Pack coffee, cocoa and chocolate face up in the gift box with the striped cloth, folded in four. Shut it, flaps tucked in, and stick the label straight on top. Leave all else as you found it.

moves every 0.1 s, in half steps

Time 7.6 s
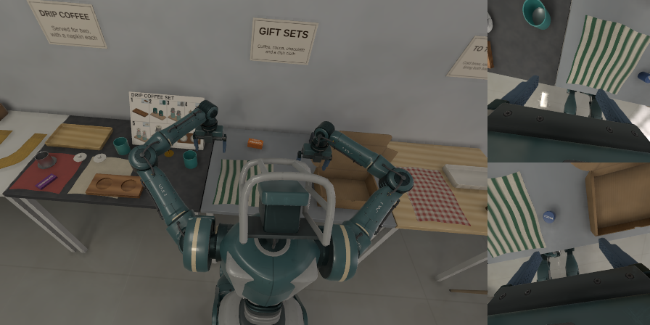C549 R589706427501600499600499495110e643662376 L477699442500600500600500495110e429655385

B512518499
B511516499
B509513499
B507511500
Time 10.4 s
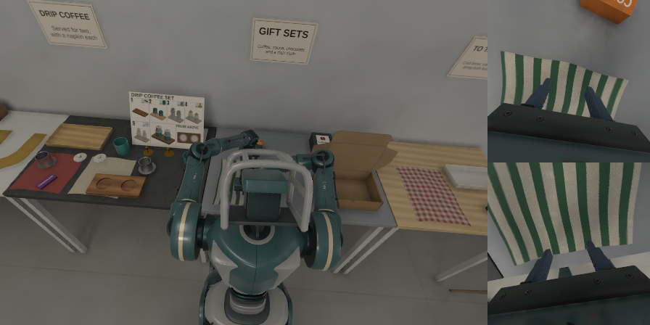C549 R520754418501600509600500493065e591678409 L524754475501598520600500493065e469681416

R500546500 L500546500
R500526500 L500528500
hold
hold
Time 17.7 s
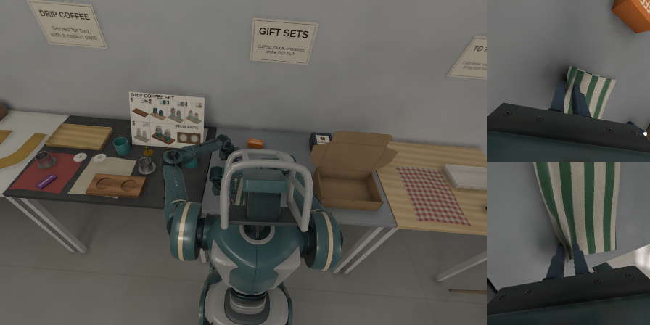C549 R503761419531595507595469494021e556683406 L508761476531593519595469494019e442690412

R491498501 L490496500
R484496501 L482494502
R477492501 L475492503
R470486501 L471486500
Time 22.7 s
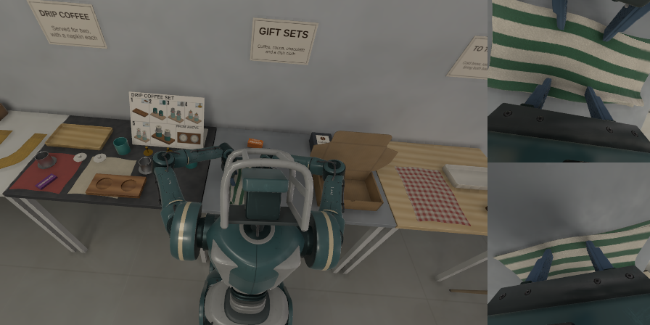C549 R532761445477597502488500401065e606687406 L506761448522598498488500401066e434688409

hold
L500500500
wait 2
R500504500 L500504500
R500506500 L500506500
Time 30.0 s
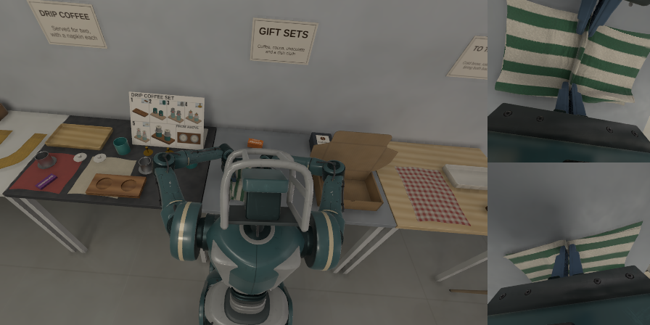C549 R532761445477597502488500401005e606687405 L506762448522597497488500401004e434689409

R501426502 L498422501
R502418499 L499414498
R502414499 L499412498
R501416494 L497414495e493456493
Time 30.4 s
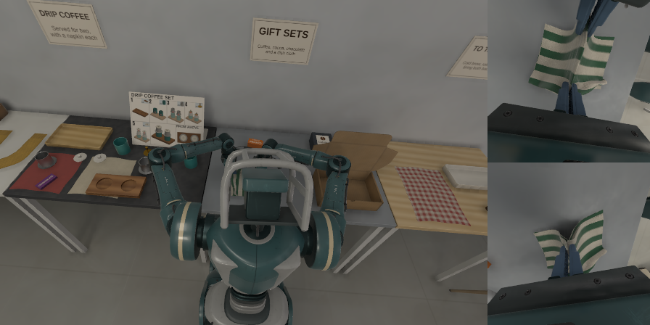C549 R532744445477597503488500401005e607679405 L506744448522597497488500401004e432682408

R500416486 L497414488e490452490
R499416477 L497416478
R499420470 L496418469
R497422463 L494422463
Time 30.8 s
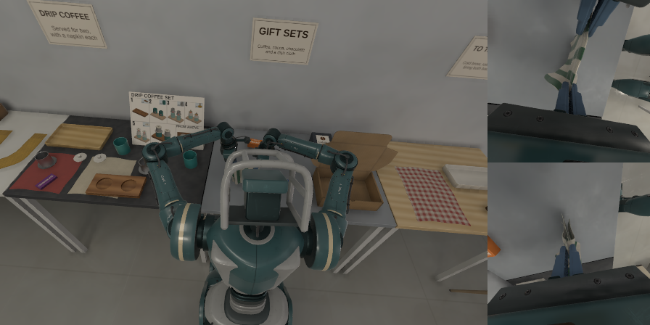C549 R531725440477597503488500401005e609670402 L506725444522597497488500401004e429672406

R496424459e506450484 L495422460
R497426461e506454484 L495426460
R496436466 L494436466
R496450473 L494450473
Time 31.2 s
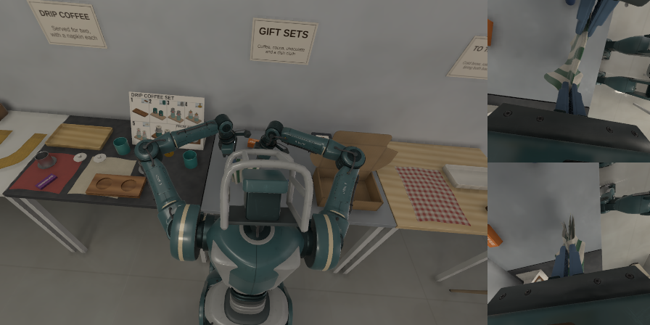C549 R530709432477597503488500401005e611661399 L505709435522597498488500401004e426665402

R500472486 L497472485
hold
hold
L498502501
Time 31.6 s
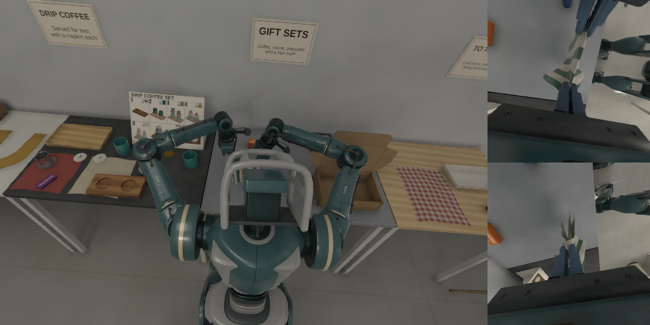C549 R530705430477597503488500401005e611659398 L504705433522597497488500401004e426664402

hold
hold
hold
hold
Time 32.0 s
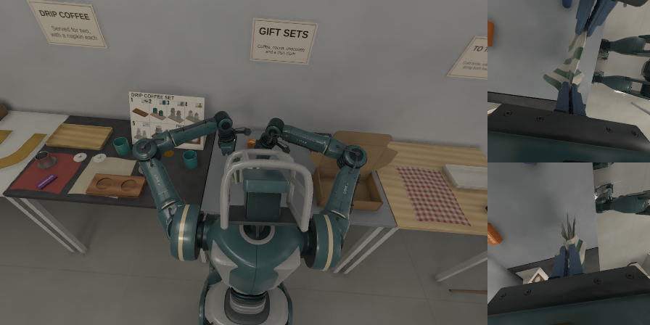C549 R530705430477597502488500401005e611659398 L504705433522597497488500401004e426664402

hold
hold
hold
hold
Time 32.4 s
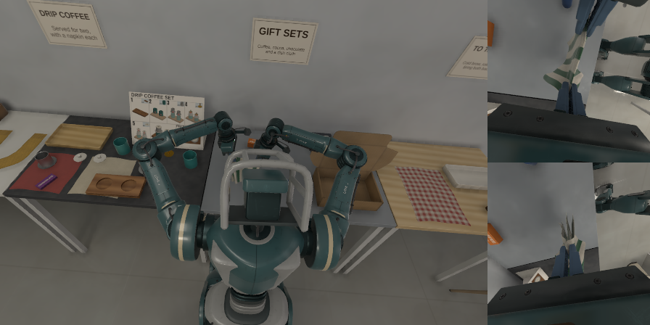C549 R530705430477597502488500401005e611659398 L504705433522597497488500401004e426664402

hold
hold
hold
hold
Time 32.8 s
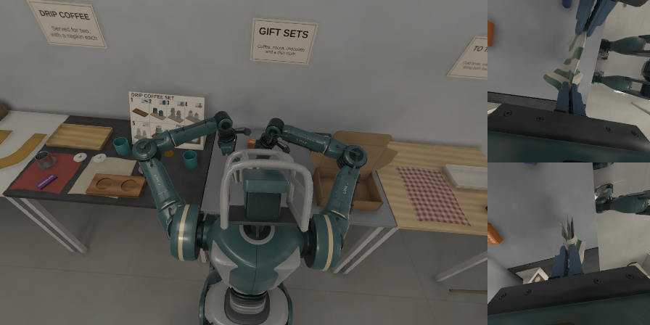C549 R530705430477597502488500401005e611659398 L504705433522597497488500401004e426664402

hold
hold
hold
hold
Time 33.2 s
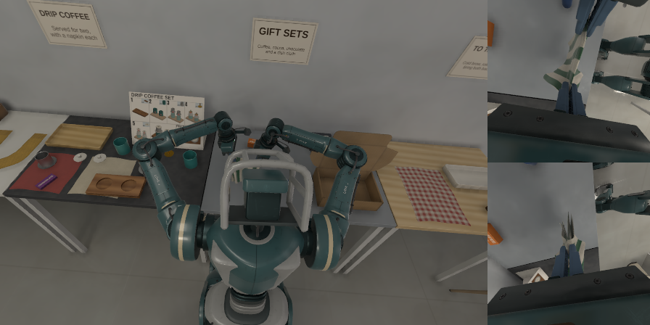C549 R530705430477597502488500401005e611659398 L504705433522597497488500401004e426664402

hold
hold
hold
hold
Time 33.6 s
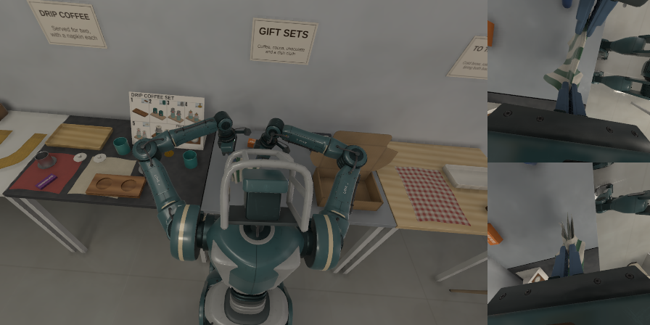C549 R530705430477597502488500401005e611659398 L504705433522597497488500401004e426664402

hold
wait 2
B500498500
B500496500
B500493500
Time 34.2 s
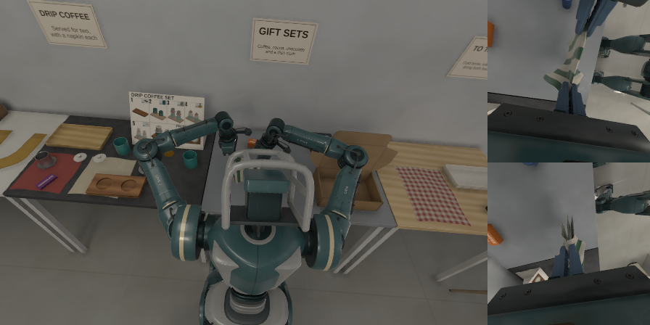C549 R531705430477597502488500401005e612659398 L506705433522597497488500401004e427664402

B500491500
B500488500
B500485500
B500483499
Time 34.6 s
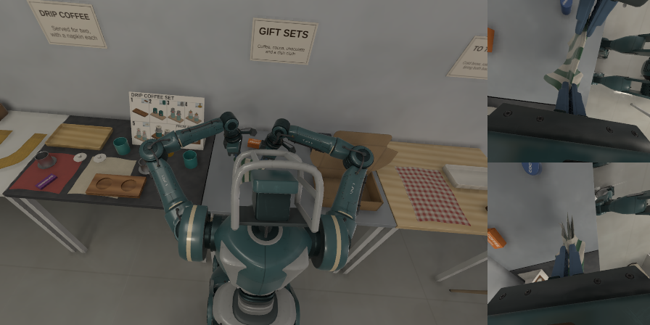C549 R537705430477597502488500401005e617659398 L511705433522597497488500401004e432664401

B500481499
B500478500
B500476500
B500474500
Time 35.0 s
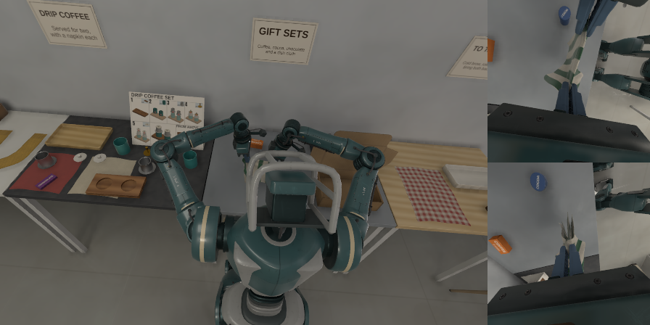C549 R547705429477597502488500401005e626659397 L522705432522597497488500401004e442664401

B500472499
B501471499
B501469500
B500467500
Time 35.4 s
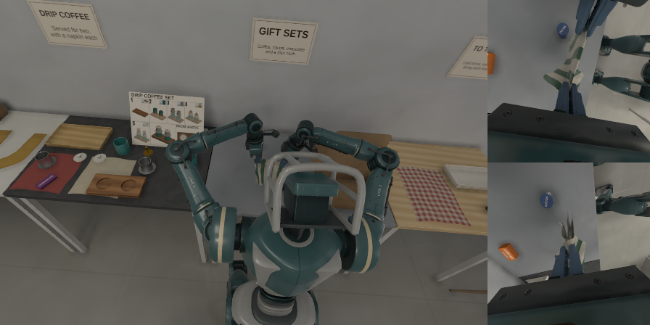C549 R560705429477597502488500401005e640659397 L535705432522597497488500401004e455664401

B500466499
B500465499
B500463500
B500463500
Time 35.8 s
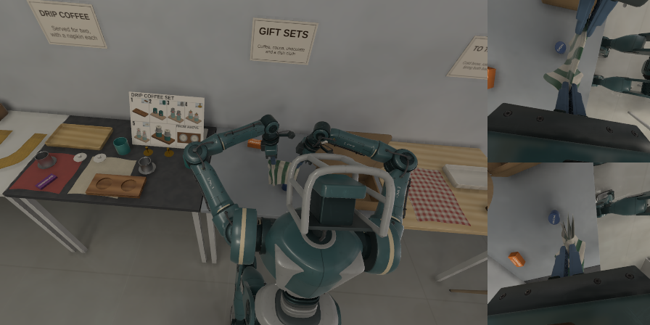C549 R577705428477597503488500401005e655659396 L551705431522597497488500401004e470664400

B500462499
B500461499
B501460499
B501461500
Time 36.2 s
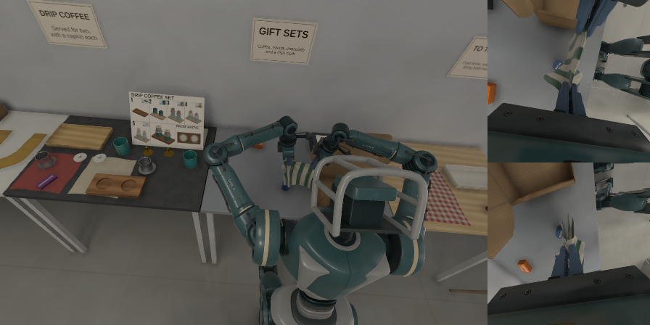C549 R594705427477597503487500401005e673659395 L569705430522597497487500401004e488664399

B500462500
B500461499
B500461499
B500462499
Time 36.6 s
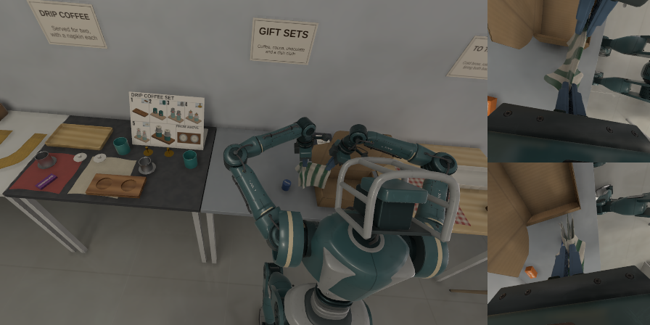C549 R612705426477597503487500401005e690659394 L586705429522597497487500401004e505664399

B500463500
R500502500 B500463500
B500465499
B500466499
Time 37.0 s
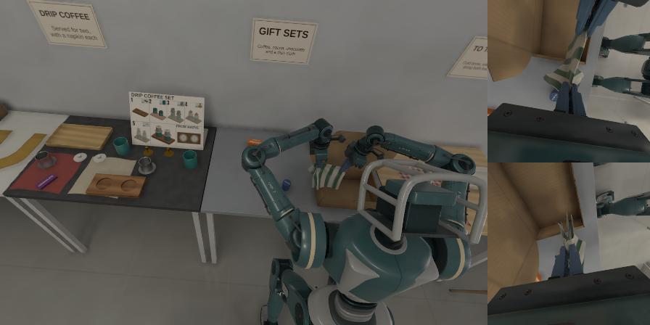C549 R628705425477597503487500401005e706659393 L602705428522597497487500401004e522664398

B501467500
B501469500
B500470499
B500472499
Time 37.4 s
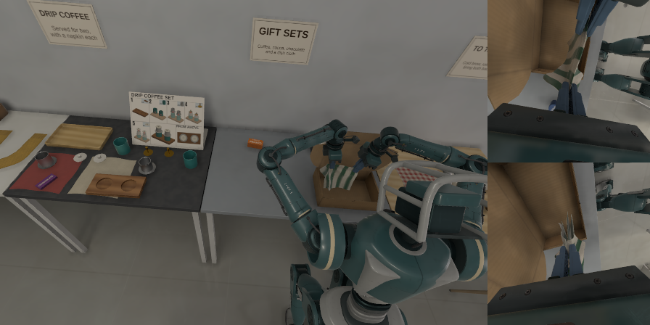C549 R642705424477597503487500401005e721659392 L616705428522597497487500401004e536664397

B500475500
B500477500
B500479500
B500481500
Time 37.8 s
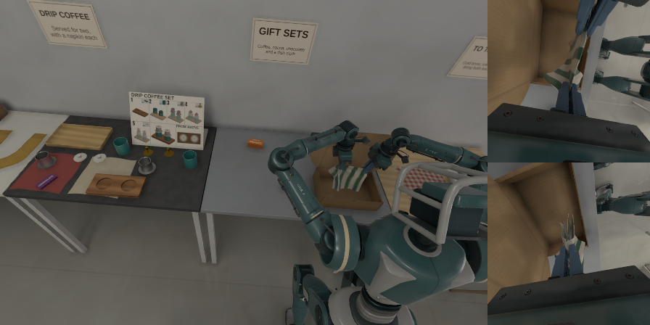C549 R652705424477597503487500401005e731659391 L626705427522597497487500401004e546664397

B500483499
B500486499
B500489500
B500491500
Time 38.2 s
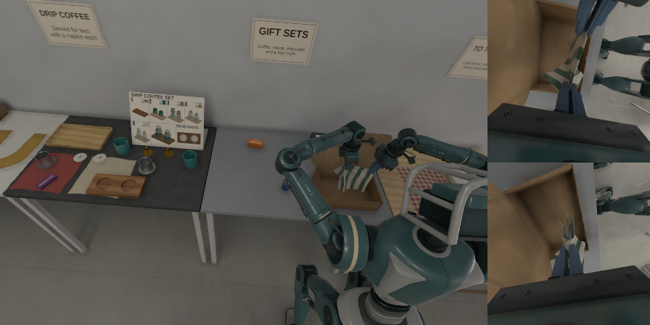C549 R658705423477597503487500401005e738659390 L632705427522597497487500401004e553664396

B500493500
B500496500
hold
hold
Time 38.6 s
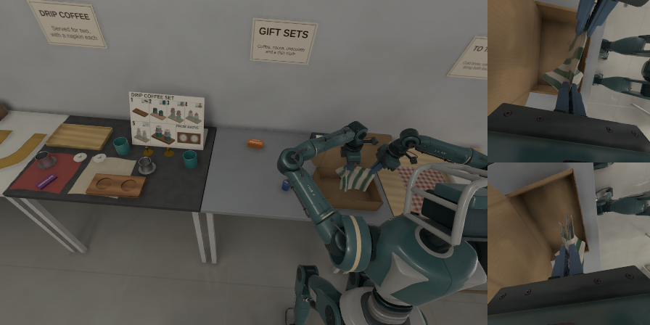C549 R659705423477597503487500401005e740659390 L634705427522597497487500401004e555664396

hold
hold
R500500500 L500500500
hold
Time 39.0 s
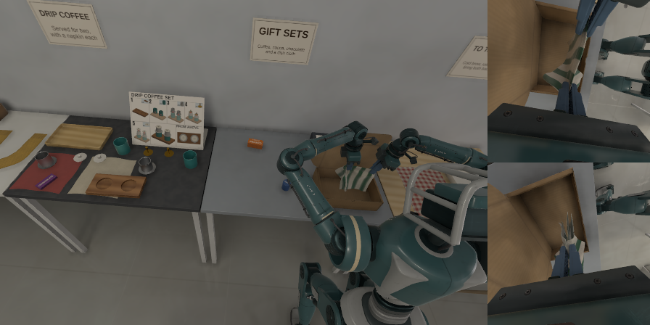C549 R659705423477597503487500401005e739659390 L634705427522597497487500401004e555664396

hold
hold
hold
hold
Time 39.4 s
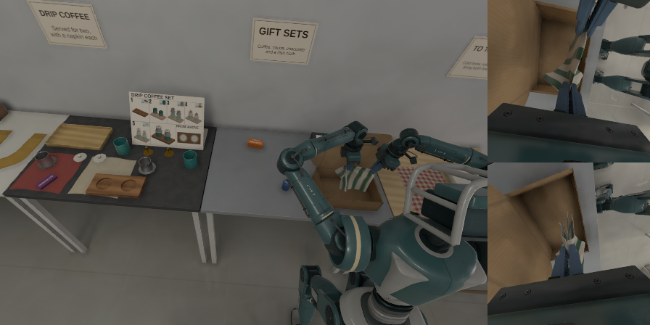C549 R659705423477597503487500401005e739659390 L634705427522597497487500401004e555664396

hold
hold
hold
hold
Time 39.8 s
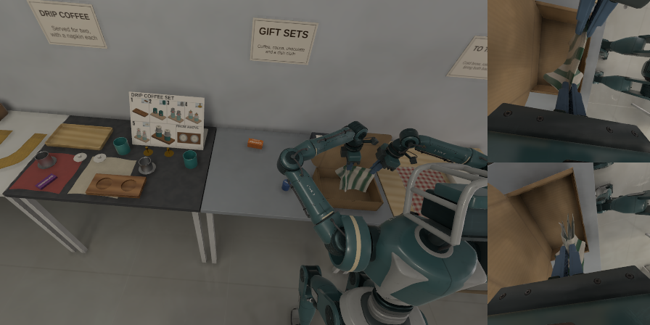C549 R659705423477597503487500401005e739659390 L634705427522597497487500401004e555664396

hold
hold
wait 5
R515508519512498499500 L514508517513498498500
R529518539525496497500 L526518535525496497500
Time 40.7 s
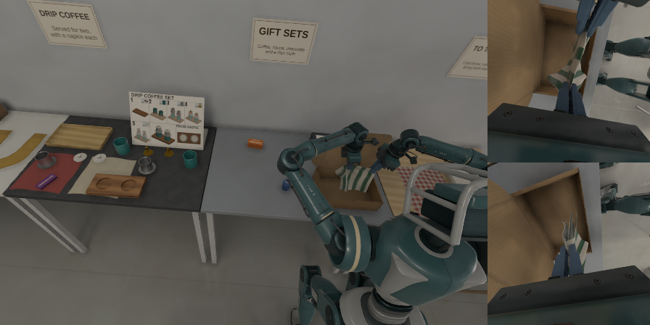C549 R661706426478597508488506401005e740660390 L636707429523597504488506401004e555664396

R536524548532496497500 L535522544532496497500
R539526553537496497500 L538524549537496497500
R540526555538494496500 L539524551537494497500
R537524554535494495500 L537524550537494497500
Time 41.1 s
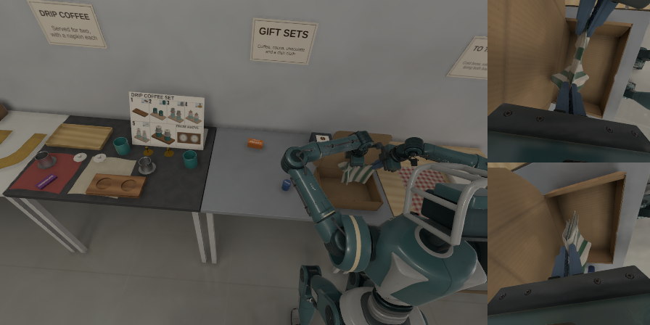C549 R669712438479592534492533406004e748662387 L644712440524593529492532406004e559665399

R534524550534496496500 L530524545535494495500e515500507
R528526544534496496500 L527526540535494495500
R520534537528496498500 L522532536529498497500
R514544531522498500500 L517546532523500499500
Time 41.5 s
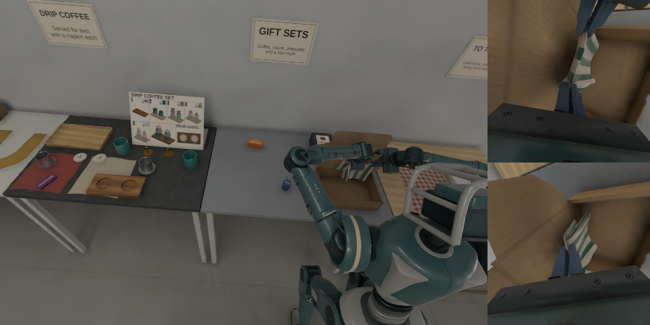C549 R675719447480582553496553415004e753667385 L649719448525583551495553415004e563666401

R509552523519500499500e504520502 L510554525519500499500
R502554511513502498500e502524506 L503554512513500498500
R500552493502500499500e502526506 L498552494502500499500
R499550477488500501500e502520503 L497550478490500500500
